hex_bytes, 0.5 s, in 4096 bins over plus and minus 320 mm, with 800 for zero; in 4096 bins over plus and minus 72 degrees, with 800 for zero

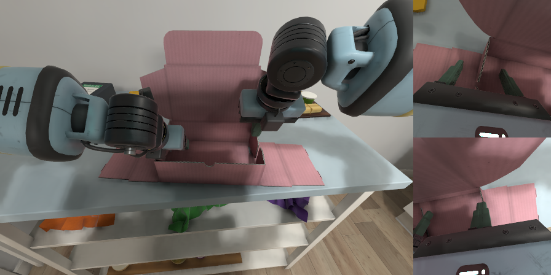R 121 254 332, 0 92 40, 100 1 -1, 0. L -100 307 341, 4 77 64, 100 -1 -6, 82. Base. Head 0 40. Camera 333, 0 64 77, 100 0 0

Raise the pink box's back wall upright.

800800800800800800FFF7FE7FE801807804800685800800800800800
